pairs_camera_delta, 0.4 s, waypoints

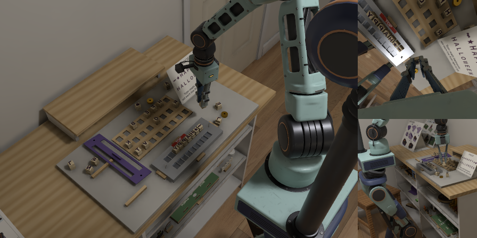R 84 -69 1357, 2 65 76, -47 -66 58, 15. Base. Camera 1095, -2 -66 -76

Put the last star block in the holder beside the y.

position x=-82 y=+106 z=-89 rotation rx=-1.0 ry=-10.4 rz=-11.7 grip=-7 | base forward=+0 left=+0 turn_left=+0.0
